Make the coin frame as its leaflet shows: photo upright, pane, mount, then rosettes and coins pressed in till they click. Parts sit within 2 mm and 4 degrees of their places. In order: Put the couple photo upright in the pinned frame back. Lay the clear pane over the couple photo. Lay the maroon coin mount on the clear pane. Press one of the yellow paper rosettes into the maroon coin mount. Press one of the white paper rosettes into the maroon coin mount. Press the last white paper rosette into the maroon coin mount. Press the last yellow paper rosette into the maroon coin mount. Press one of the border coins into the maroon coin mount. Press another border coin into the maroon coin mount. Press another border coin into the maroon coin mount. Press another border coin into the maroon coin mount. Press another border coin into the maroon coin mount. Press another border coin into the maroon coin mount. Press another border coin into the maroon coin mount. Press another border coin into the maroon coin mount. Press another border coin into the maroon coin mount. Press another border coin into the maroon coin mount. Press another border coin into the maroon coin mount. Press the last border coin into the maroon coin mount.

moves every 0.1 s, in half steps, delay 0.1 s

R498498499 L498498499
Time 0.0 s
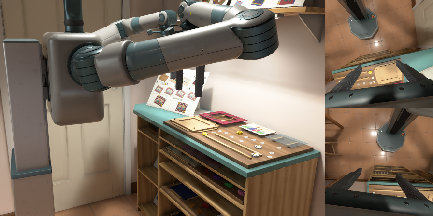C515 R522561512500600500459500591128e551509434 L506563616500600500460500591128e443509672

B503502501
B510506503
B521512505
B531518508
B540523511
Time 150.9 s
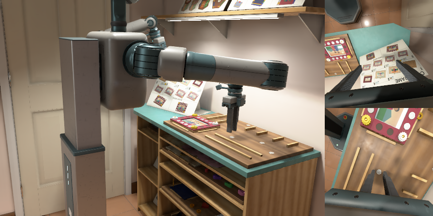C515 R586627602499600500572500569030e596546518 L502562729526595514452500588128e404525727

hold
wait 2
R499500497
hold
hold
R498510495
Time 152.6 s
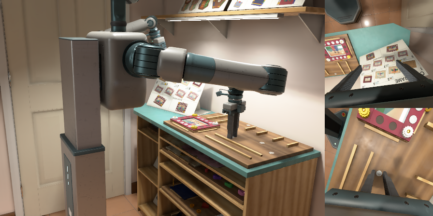C515 R586633601500600500572500570030e595549518 L502562729526595514452500588128e405525727

R498502499500500500497
hold
R499502497500500500497
hold
R499502497500500500497
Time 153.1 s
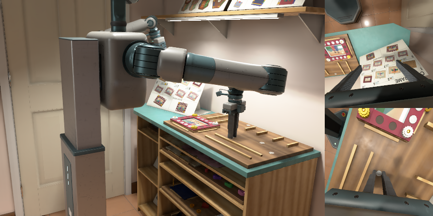C515 R586633601500600500572500570022e595549518 L502562729526595514452500588128e405525727

hold
hold
R499500497
R499480497
R496456500
R483434523500494500500
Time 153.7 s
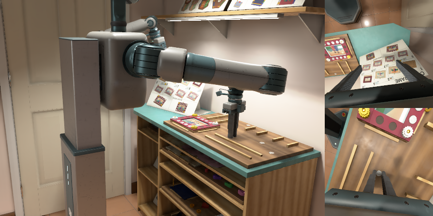C515 R586632601500600500572500570021e595549518 L503562729526596514452500588128e405525727

R466428548500486500500e503460554
R443446580500476500500e499470589
R432468601500472500500e492482614
R423490613500468500500
R420496618500468500500
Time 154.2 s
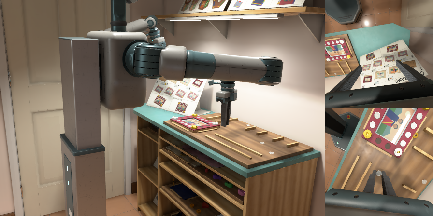C515 R577621615500600500562500578021e595543529 L502562729526595514452500588128e404525727

R420498618500466500500
R419498617502466501500
R419498617502466501500
R419498617503466499500
R418498619503466499500
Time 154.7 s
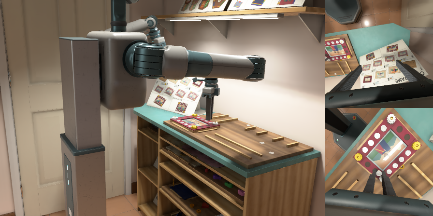C515 R561621640500600499542501591021e589544557 L502562729526596514452500588128e405525727

R420498620503466499500
R420498618502466501500
R422498614502466501500
R430508601503470499500
R443516582503476499500
